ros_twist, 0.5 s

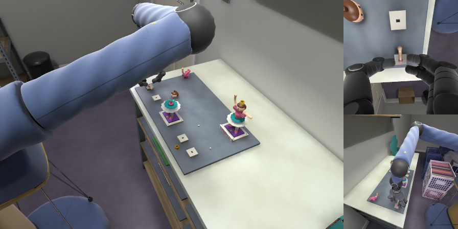R 723 133 53, 0 6 -100, -96 29 2, 24, tips 0 -24 159, 15 23 160, -15 22 160. Camera 252 -729 764, 42 59 -69, 82 -57 1

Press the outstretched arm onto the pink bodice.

twist: {linear: {x: 0.000, y: 0.002, z: -0.019}, angular: {x: -0.01, y: -0.02, z: 0.00}}
gripper: {position: 0.024}
thumb: {thumb_x: 0.000, thumb_y: 0.000, thumb_z: 0.000}
index: {index_x: 0.000, index_y: 0.000, index_z: 0.000}
middle: {middle_x: 0.000, middle_y: 0.000, middle_z: 0.000}
